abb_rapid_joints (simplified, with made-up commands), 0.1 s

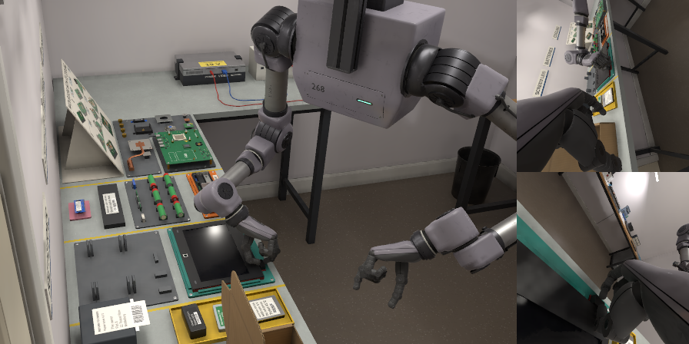R joints -21 8 100 -128 93 34, 226 -91 15, 29 34 -89, -71 70 4, 2, tips 15 33 109, 22 56 109, 5 44 68, -12 42 60, -27 39 54. L joints -44 53 123 -102 30 77, 268 230 136, 58 0 -82, 0 100 0, 49, tips 15 -3 125, 24 -90 126, 5 -43 75, -11 -40 67, -27 -38 60. Torso joints 546. Base. Camera 1200 551 978, -71 -49 -51, -59 80 5
T_ROB_R: MoveAbsJ [-20.6,7.7,100.2,-128.2,92.8,34.5], v10, fine, tool0;
T_ROB_R: g_MoveTo 1.6;
T_ROB_R: Set_thumb [15.4,33.3,108.8];
T_ROB_R: Set_index [21.7,55.9,109.5];
T_ROB_R: Set_middle [5.0,43.9,67.6];
T_ROB_R: Set_ring [-11.6,41.8,59.7];
T_ROB_R: Set_little [-27.4,38.7,54.4];
T_ROB_L: MoveAbsJ [-43.5,53.0,123.0,-101.8,29.8,77.3], v10, fine, tool0;
T_ROB_L: g_MoveTo 48.9;
T_ROB_L: Set_thumb [14.7,-2.9,124.6];
T_ROB_L: Set_index [24.4,-89.9,125.7];
T_ROB_L: Set_middle [5.0,-43.5,74.6];
T_ROB_L: Set_ring [-11.3,-39.9,66.6];
T_ROB_L: Set_little [-27.0,-37.6,59.7];
Set_torso [546.2];
Set_base [0.0,0.0,0.0];

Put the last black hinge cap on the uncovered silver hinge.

T_ROB_R: MoveAbsJ [-20.6,7.7,100.1,-128.2,92.8,34.4], v10, fine, tool0;
T_ROB_R: g_MoveTo 0.7;
T_ROB_R: Set_middle [5.0,44.0,67.2];
T_ROB_R: Set_ring [-11.6,41.7,59.2];
T_ROB_R: Set_little [-27.6,38.8,53.9];
T_ROB_L: g_MoveTo 49.0;
T_ROB_L: Set_thumb [15.1,-2.4,124.6];
T_ROB_L: Set_index [24.6,-90.1,125.7];
T_ROB_L: Set_middle [5.0,-43.5,74.7];
T_ROB_L: Set_ring [-11.3,-39.9,66.7];
T_ROB_L: Set_little [-27.1,-37.6,59.8];
